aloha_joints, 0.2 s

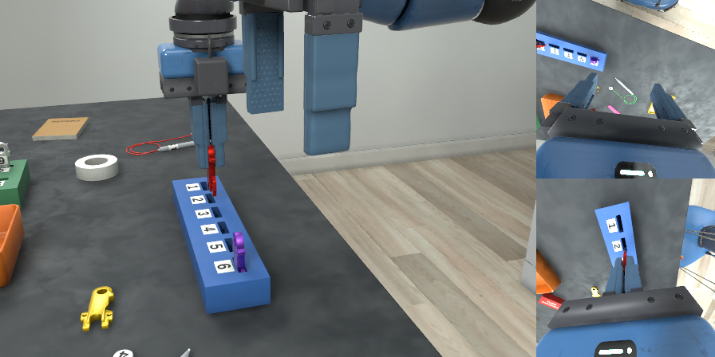R joints 13 12 92 0 -104 -96, 501 -316 92, 0 0 -100, -99 12 0, 7. L joints -35 30 85 0 -115 35, 505 -78 201, 0 0 -100, 0 100 0, 94. Torso joints 807. Camera 664 277 310, -34 -86 -38, -93 37 -1
[-0.603, 0.521, 1.485, 0.000, -2.007, 0.603, 1.00, 0.232, 0.218, 1.597, -0.003, -1.812, -1.682, 0.07, 0.807]

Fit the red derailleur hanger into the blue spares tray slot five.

[-0.602, 0.521, 1.485, 0.000, -2.007, 0.603, 1.00, 0.131, 0.215, 1.614, -0.002, -1.829, -1.581, 0.00, 0.807]
